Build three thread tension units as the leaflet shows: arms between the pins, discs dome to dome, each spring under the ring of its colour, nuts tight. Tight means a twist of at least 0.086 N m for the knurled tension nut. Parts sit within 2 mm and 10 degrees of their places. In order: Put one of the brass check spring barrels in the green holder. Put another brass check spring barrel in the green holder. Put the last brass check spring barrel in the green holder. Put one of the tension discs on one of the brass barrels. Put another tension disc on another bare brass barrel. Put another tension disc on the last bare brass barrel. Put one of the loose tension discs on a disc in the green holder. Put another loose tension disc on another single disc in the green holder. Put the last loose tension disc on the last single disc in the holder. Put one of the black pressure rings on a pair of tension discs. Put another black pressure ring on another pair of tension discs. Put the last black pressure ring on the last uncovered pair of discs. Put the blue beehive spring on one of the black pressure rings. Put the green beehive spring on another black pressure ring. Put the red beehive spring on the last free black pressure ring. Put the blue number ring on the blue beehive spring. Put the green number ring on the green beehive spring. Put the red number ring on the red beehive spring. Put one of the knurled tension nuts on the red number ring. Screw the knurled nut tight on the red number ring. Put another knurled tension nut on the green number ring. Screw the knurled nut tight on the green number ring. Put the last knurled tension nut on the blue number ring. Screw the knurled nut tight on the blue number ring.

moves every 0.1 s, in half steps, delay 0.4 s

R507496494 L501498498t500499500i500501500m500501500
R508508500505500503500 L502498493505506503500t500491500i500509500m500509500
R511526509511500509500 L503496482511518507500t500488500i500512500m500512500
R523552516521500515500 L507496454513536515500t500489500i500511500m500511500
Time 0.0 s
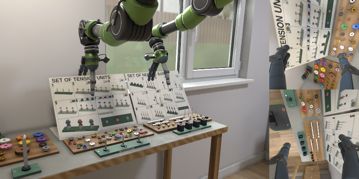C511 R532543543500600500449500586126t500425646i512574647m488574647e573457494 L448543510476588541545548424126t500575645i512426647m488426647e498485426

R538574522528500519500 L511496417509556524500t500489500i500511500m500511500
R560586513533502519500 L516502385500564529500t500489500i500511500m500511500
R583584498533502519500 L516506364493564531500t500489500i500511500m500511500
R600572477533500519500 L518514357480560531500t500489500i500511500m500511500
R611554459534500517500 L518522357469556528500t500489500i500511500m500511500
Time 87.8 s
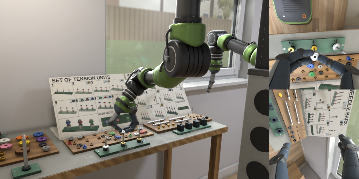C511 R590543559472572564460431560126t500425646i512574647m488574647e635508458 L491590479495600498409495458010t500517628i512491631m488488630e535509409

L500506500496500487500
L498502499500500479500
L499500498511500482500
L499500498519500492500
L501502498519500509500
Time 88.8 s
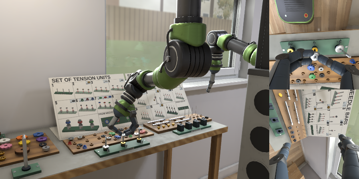C511 R590543559472572564460431560126t500425646i512574647m488574647e635508458 L491593479496600502409497458010t500517628i512491631m488488630e536509408

L500512500
L500512500
L502512499i500502499
L502512499
L500512500
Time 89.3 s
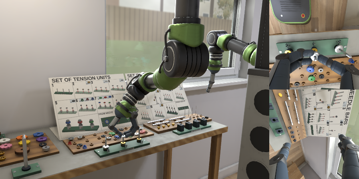C511 R590543559472572564460431560126t500425646i512574647m488574647e635508458 L491595479496600498409495459010t500517628i512491631m488488630e535509411

L500512500
L500512500
L500514500
L500514500
L500514500
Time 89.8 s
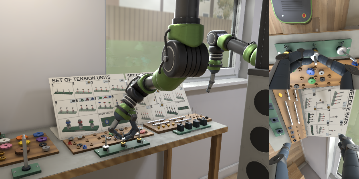C511 R590543559472572564460431560126t500425646i512574647m488574647e635508458 L491598479496600498409496459010t500517628i512491631m488489630e535510411

L502512499
L502510499
hold
Lt500498499
hold
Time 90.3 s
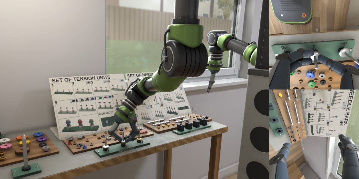C511 R590543559472572564460431560126t500425646i512574647m488574647e635508458 L491600479496600498409496458010t500517628i512491631m488489630e534510413

hold
Lt500499500i500501500
Lt500499500i500500501m500499500
Lt500502500i500498500m500498500
Lt500503500i500497500m500497500
Lt500505500i500495500m500496500
Lt500505500i500490500m500493500
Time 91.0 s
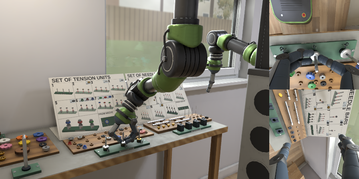C511 R590543559472572564460431560126t500425646i512574647m488574647e635508458 L491601479496600498409496459010t500517629i512491631m488489630e534510413

Lt500503500
Lt500499501
L499494498
L501482498
L501460498
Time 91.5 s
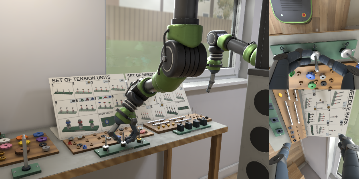C511 R590543559472572564460431560126t500425646i512574647m488574647e635508458 L491601479496600498409496459021t500522629i512485631m488483630e534510413

L504434499
L506424507500514500500
L512434519500540500500
L520456540500566500500
L531476562500584500500
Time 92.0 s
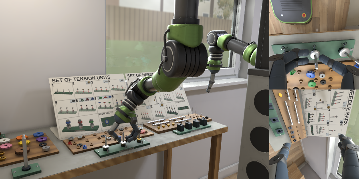C511 R590543559472572564460431560126t500425646i512574647m488574647e635508458 L491596479496600499409496458023t500520630i512480631m488480631e535509411

L538490580500592500500
L543502596500596500500
L546516599502596499500
L545528597502596499500
L539536584502588499500
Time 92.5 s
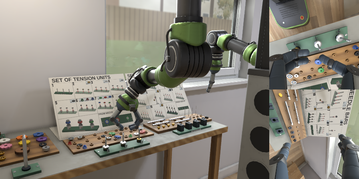C511 R590543559472572564460431560126t500425646i512574647m488574647e635508458 L495587486496600499400496492023t500520630i512480631m488480631e535509407

L529542564502576501500
L521542544504554499500
L513540523504532499500
L506530513
L503518503
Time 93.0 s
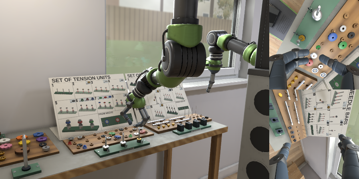C511 R590543559472572564460431560126t500425646i512574647m488574647e635508458 L503592505497600501416497554023t500520630i512480631m488480631e533510414

hold
hold
hold
hold
hold
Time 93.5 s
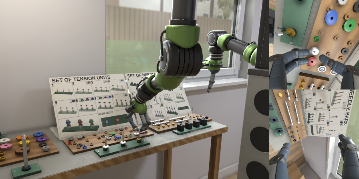C511 R590543559472572564460431560126t500425646i512574647m488574647e635508458 L505598509497600503428496569023t500520630i512480631m488480631e533510417

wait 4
L499504498
L499508498
L497512497
L497512497
L499514496
L499514498
L500514500
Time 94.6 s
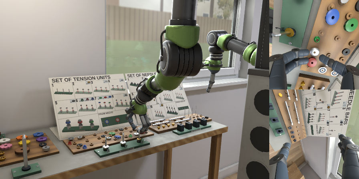C511 R590543559472572564460431560126t500425646i512574647m488574647e635508458 L505599509497600503428496569023t500520630i512480631m488480631e533510418

L500512500
L501510498
L501506498
hold
hold
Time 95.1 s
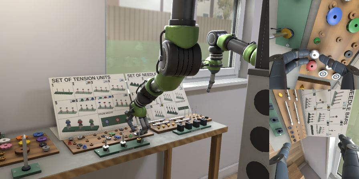C511 R590543559472572564460431560126t500425646i512574647m488574647e635508458 L505603509497600503428496569023t500520630i512480631m488480631e533510419

hold
Lt500496500i500504500m500503500
Lt500495500i500505500m500505500
Lt500495500i500505500
Lt500499500i500505500m500505500
Lt500501500i500505500m500505500
Li500505500m500505500
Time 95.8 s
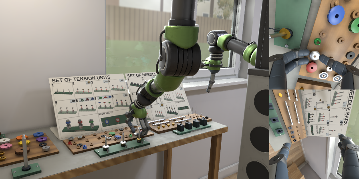C511 R590543559472572564460431560126t500425646i512574647m488574647e635508458 L505603509497600503428496569020t500519630i512482631m488481630e533510419

Li500505500m500505500
Li500506500m500505500
L500498500i500505500m500505500
L500496500i500506500m500505500
L498494501i500503499m500503499
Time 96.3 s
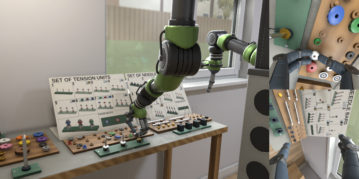C511 R590543559472572564460431560126t500425646i512574647m488574647e635508458 L505603509497600503428496569012t500518630i512488631m488488631e533510419

Lt500497498i500502498m500502498
Lt500496498
Lt500495498i500503498m500503498
hold
hold
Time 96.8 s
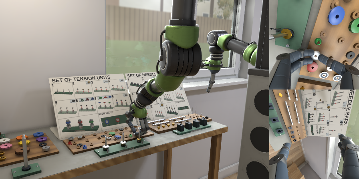C511 R590543559472572564460431560126t500425646i512574647m488574647e635508458 L505603509497600503428496569010t500519630i512492632m488491632e533510419

L501494498
L501490498
L501480498
L501466496500498500500
L502448487500486500500
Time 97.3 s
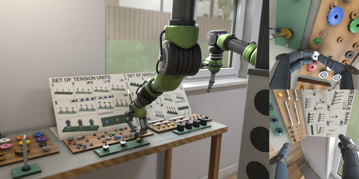C511 R590543559472572564460431560126t500425646i512574647m488574647e635508458 L505602509497600503428496569009t500517630i512491632m488490632e533510419

L505432474500470500500
L510430441500448500500
L512436415498432501500
L513460404498430501500
L511480416499436502500
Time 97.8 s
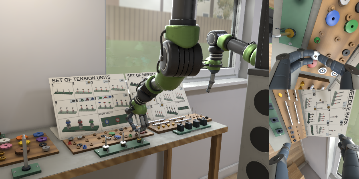C511 R590543559472572564460431560126t500425646i512574647m488574647e635508458 L505596508497600503425496566009t500517630i512491631m488491631e533510415

L507500439499452502500
L504508463498468501500
L503510480
hold
hold
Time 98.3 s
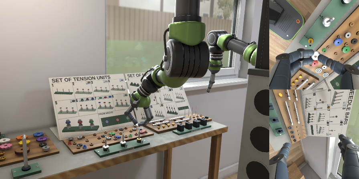C511 R590543559472572564460431560126t500425646i512574647m488574647e635508458 L507587493496600502405496530009t500517630i512491631m488491631e534509404

hold
hold
L501500498
L503504497
L505506496
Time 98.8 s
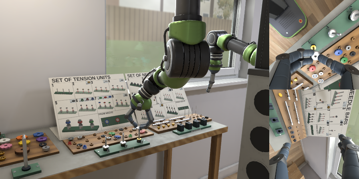C511 R590543559472572564460431560126t500425646i512574647m488574647e635508458 L507589490496600500402496520009t500517630i512491631m488491631e534509404

L505510496
L503512497499500504500
L502514499495500510500
L502514499493500512500
L502514499
L499510498496500499500
L500506500496500487500
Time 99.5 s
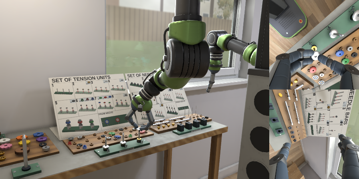C511 R590543559472572564460431560126t500425646i512574647m488574647e635508458 L508590489495600500402495520009t500517630i512491631m488491631e534509404

L499502498500500479500
L499502498513500480500
L499504496521500492500
L501504496519500509500
L501506498508500519500
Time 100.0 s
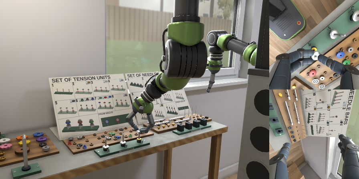C511 R590543559472572564460431560126t500425646i512574647m488574647e635508458 L508592490494600496402495520009t500517630i512491631m488491631e534509407

L502506499491500519500
L502508499486500508500
L500500500503500497500
hold
hold
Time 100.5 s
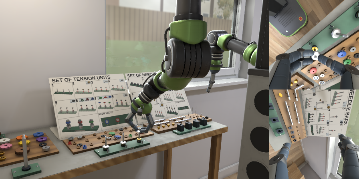C511 R590543559472572564460431560126t500425646i512574647m488574647e635508458 L508593490493600504402492520009t500517629i512491631m488491631e534509403

L499500498503500497500
hold
hold
hold
L499498498496500499500
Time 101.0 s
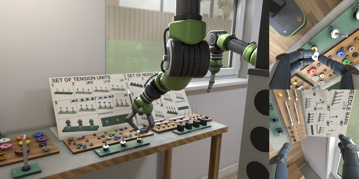C511 R590543559472572564460431560126t500425646i512574647m488574647e635508458 L508592490494600505402493520009t500517629i512491631m488491631e534509403

L498498499493500498500
L498498499493500498500
L498500501493500498500
L500498500489500499500
L500496500485500500500
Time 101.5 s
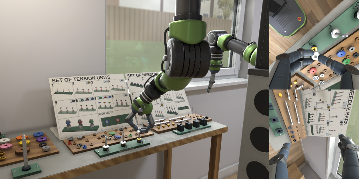C511 R590543559472572564460431560126t500425646i512574647m488574647e635508458 L508592490495600503402494520009t500517629i512491631m488491631e534509403

L500500500487500500500
L500504500493500498500
L499504498505500490500
L499504496515500487500
L499504496522500496500
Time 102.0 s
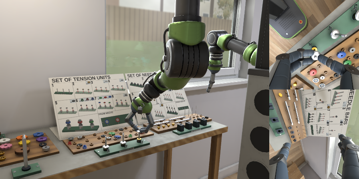C511 R590543559472572564460431560126t500425646i512574647m488574647e635508458 L508592490496600496402496520009t500517630i512491631m488491631e534509407

L499506496521500508500
L501506498508500519500
L500506500493500519500
L500500500498500494500
hold
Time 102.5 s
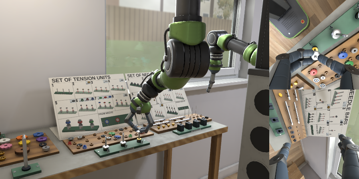C511 R590543559472572564460431560126t500425646i512574647m488574647e635508458 L508592490500600502402499520009t500517629i512491631m488491631e535509403

hold
hold
hold
hold
L499500498499500502500
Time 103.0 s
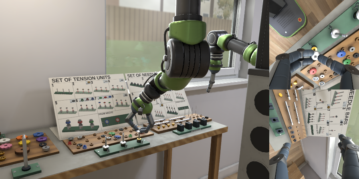C511 R590543559472572564460431560126t500425646i512574647m488574647e635508458 L508592490497600504402497520009t500517629i512491631m488491631e535509403

L501498498495500506500
L501498498493500506500
hold
L500498500496500499500
L499496498494500493500
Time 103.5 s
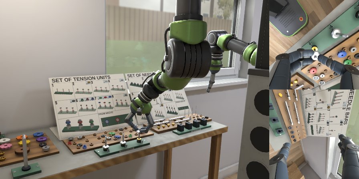C511 R590543559472572564460431560126t500425646i512574647m488574647e635508458 L508592490497600503402497520009t500517629i512491631m488491631e534509403

L499496498490500488500
L499500498
L501504498501500496500
L501506498513500500500
L501504498519500507500
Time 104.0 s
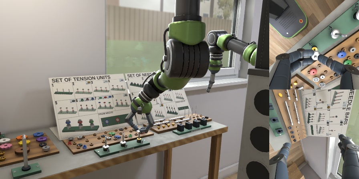C511 R590543559472572564460431560126t500425646i512574647m488574647e635508458 L508592489500600498402500520009t500517629i512491631m488491631e534509405

L503504495515500516500
L503506497502500520500
L502506499487500514500
L500504500480500504500
L500500500486500487500
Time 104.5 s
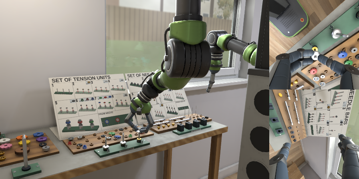C511 R590543559472572564460431560126t500425646i512574647m488574647e635508458 L508592490498600504402497520009t500517629i512491631m488491631e535509403

L499502498495500483500
L499504498505498490500
L501508498509500502500
L501510498508500506500
L501512498
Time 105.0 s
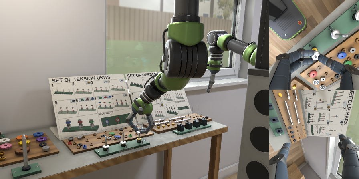C511 R590543559472572564460431560126t500425646i512574647m488574647e635508458 L508594490496600497402497520009t500517630i512491631m488491631e534509407

L499514498
L499514498
L499514498
L501512498
L501512498
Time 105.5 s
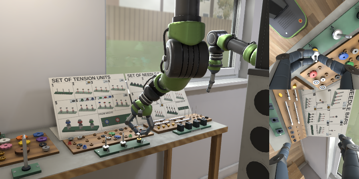C511 R590543559472572564460431560126t500425646i512574647m488574647e635508458 L508596489496600501402496520009t500517630i512491631m488491631e534509406

L499512498
L499514498
L499514498
L501514498
L499510498
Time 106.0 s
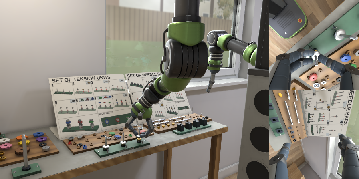C511 R590543559472572564460431560126t500425646i512574647m488574647e635508458 L508598489496600501402496520009t500517630i512491631m488491631e534509407

hold
hold
L501502498
hold
hold
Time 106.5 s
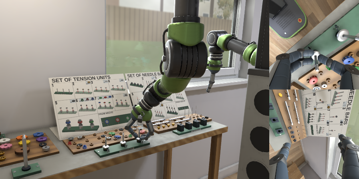C511 R590543559472572564460431560126t500425646i512574647m488574647e635508458 L508601490496600501402496520009t500517630i512491631m488491631e534509408

L499502498
Lt500498499i500501499m500500499
Lt500501499i500495499m500495499
Lt500503500i500490500m500490500
Lt500504500i500489500m500490500
Lt500504501i500491500m500492500
Lm500496500
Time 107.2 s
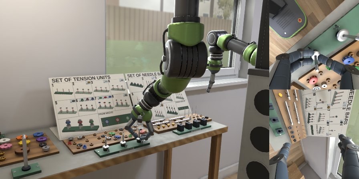C511 R590543559472572564460431560126t500425646i512574647m488574647e635508458 L508601490496600501402496520009t500517629i512491631m488490631e534509408

Lt500501500i500498500
hold
L501494498i500501500
L501486498
L501470498
L501452498
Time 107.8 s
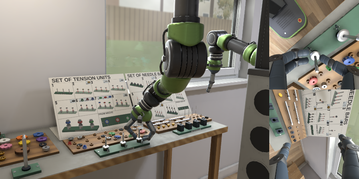C511 R590543559472572564460431560126t500425646i512574647m488574647e635508458 L508601489496600501402496520024t500521629i512480631m488480631e534509408

L500434500
L502420499
L501422498
L501434498
L499456498
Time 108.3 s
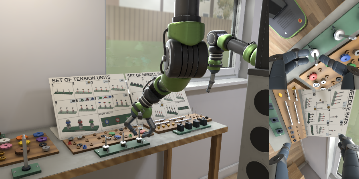C511 R590543559472572564460431560126t500425646i512574647m488574647e635508458 L508595489496600501402495520024t500521629i512481630m488480631e534509405

hold
L499490498
hold
hold
hold
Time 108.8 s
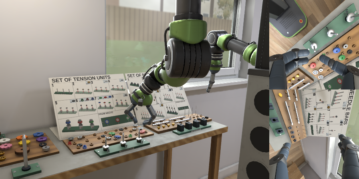C511 R590543559472572564460431560126t500425646i512574647m488574647e635508458 L508583489496600501402496520024t500521629i512481630m488480631e534509402

Lt500501501i500499501m500499501
Lt500510510i500490509m500490509
Lt500529518i500471517m500471517
Lt500542516i500455516m500456516
Lt500543507i500459508m500460508
Lt500528500
Lt500515498i500486498m500486498
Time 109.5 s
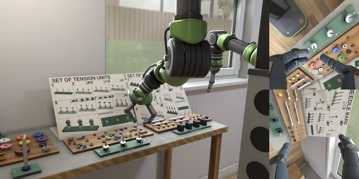C511 R590543559472572564460431560126t500425646i512574647m488574647e635508458 L508583489496600501402496520043t500531639i512471639m488470640e534509402

hold
hold
L503496518499502498500t500493500i500507500m500506500
L503494539t500488500i500512500m500512500
L504496570501504496500
